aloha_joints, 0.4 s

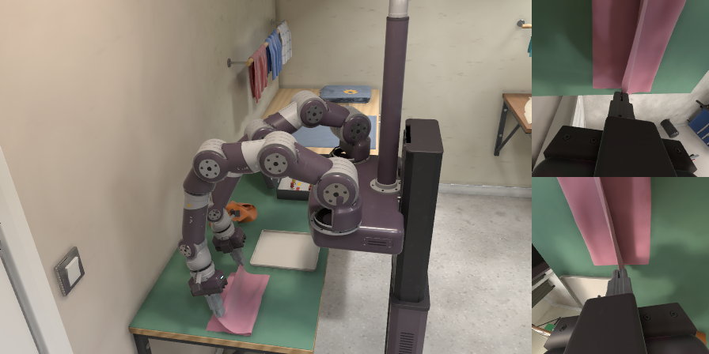R joints -31 61 39 48 3 50 -64, 392 22 66, -29 -13 -95, 96 3 -29, 2. L joints 6 61 23 85 -18 29 -78, 387 259 66, -28 12 -95, -96 -3 28, 2. Torso joints 905. Base. Camera -45 1204 1040, 24 -85 -47, -97 -24 -6
[0.110, 1.067, 0.394, 1.475, -0.319, 0.499, -1.369, 0.02, -0.545, 1.067, 0.685, 0.840, 0.054, 0.864, -1.116, 0.02, 0.905, 0.000, 0.000, 0.000]

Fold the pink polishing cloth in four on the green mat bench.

[0.104, 1.227, 0.283, 1.373, -0.282, 0.576, -1.404, 0.00, -0.522, 1.285, 0.502, 0.757, 0.056, 0.940, -1.135, 0.00, 0.903, 0.000, 0.000, 0.000]
